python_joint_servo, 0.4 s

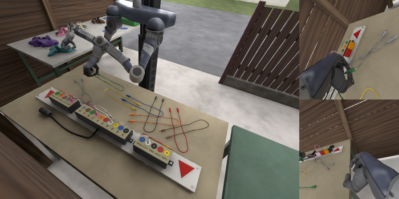R joints 78 40 -22 78 83 -106 -3, 400 -430 921, 7 82 -57, 100 -9 0, 11, tips 18 28 107, 18 66 108, 6 44 74, -9 40 66, -21 39 59. L joints 13 64 -69 102 26 -102 44, 492 21 909, 7 24 -97, -96 29 0, 2, tips 18 -34 106, 19 -57 108, 7 -45 63, -10 -43 56, -22 -42 51. Torso joints 505. Base. Camera 861 804 1482, -57 -43 -70, -65 76 6
right.servo_j([1.362, 0.696, -0.385, 1.365, 1.444, -1.856, -0.044])
right.gripper.move(0.011)
right.move_thumb(0.018, 0.028, 0.107)
right.move_index(0.018, 0.066, 0.108)
right.move_middle(0.006, 0.044, 0.074)
right.move_ring(-0.009, 0.040, 0.066)
right.move_little(-0.021, 0.039, 0.059)
left.servo_j([0.233, 1.109, -1.205, 1.780, 0.460, -1.784, 0.772])
left.gripper.move(0.002)
left.move_thumb(0.018, -0.034, 0.106)
left.move_index(0.019, -0.057, 0.108)
left.move_middle(0.007, -0.045, 0.063)
left.move_ring(-0.010, -0.043, 0.056)
left.move_little(-0.022, -0.042, 0.051)
torso.move(0.505)
base.move(0.000, 0.000, 0.000)

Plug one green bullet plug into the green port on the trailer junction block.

right.servo_j([1.362, 0.697, -0.385, 1.366, 1.444, -1.857, -0.043])
right.gripper.move(0.012)
right.move_middle(0.006, 0.043, 0.074)
right.move_ring(-0.010, 0.040, 0.066)
left.servo_j([0.478, 1.188, -1.382, 1.857, 0.421, -1.588, 0.380])
left.gripper.move(0.001)
left.move_thumb(0.019, -0.039, 0.104)
left.move_index(0.019, -0.052, 0.105)
left.move_little(-0.021, -0.042, 0.051)
